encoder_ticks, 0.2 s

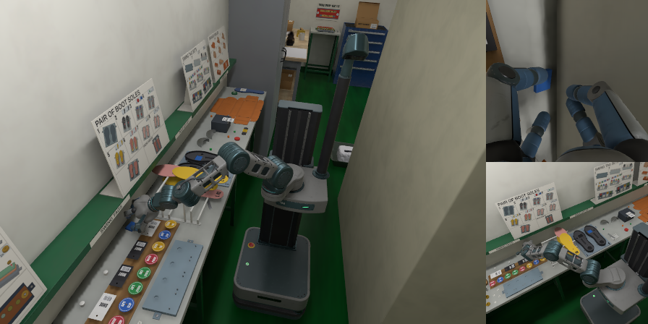R joints 24 22 49 76 40 16 65, 468 -626 937, -13 -75 -65, -67 -42 61, 41, tips 0 -49 157, 12 0 159, 0 11 158, -51 0 158. Torso joints 577. Base. Camera 1287 -46 1855, -82 -13 -56, -19 98 5
2316,2300,2610,2907,2499,2235,2785,41,0,-49,157,12,0,159,0,11,158,-51,0,158,577,0,0,2048

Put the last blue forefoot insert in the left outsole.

2352,2289,2635,2845,2467,2306,2794,40,0,-49,157,10,0,158,0,10,158,-52,0,158,577,0,0,2048
